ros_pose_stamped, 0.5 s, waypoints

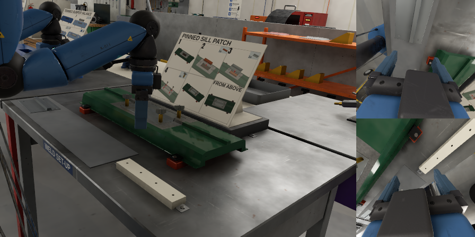R 367 -242 127, 0 0 -100, -56 -83 0, 94. L 337 279 127, 0 0 -100, 100 2 0, 94. Base. Camera -79 -892 399, 63 71 -32, 76 -64 7
right_pose: {position: {x: 0.3675, y: -0.2417, z: 0.1272}, orientation: {x: -0.956, y: 0.293, z: 0.001, w: 0.001}}
right_gripper: {position: 0.0936}
left_pose: {position: {x: 0.3365, y: 0.2788, z: 0.1271}, orientation: {x: -0.701, y: -0.713, z: -0.001, w: 0.000}}
left_gripper: {position: 0.0939}
base: {forward: 0.0000, left: 0.0000, turn_left: 0.000}

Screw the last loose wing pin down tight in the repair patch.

right_pose: {position: {x: 0.3629, y: -0.2451, z: 0.1254}, orientation: {x: -0.956, y: 0.293, z: 0.001, w: 0.001}}
left_pose: {position: {x: 0.3368, y: 0.2788, z: 0.1270}, orientation: {x: -0.701, y: -0.713, z: -0.001, w: 0.001}}
base: {forward: 0.0001, left: 0.0001, turn_left: 0.000}
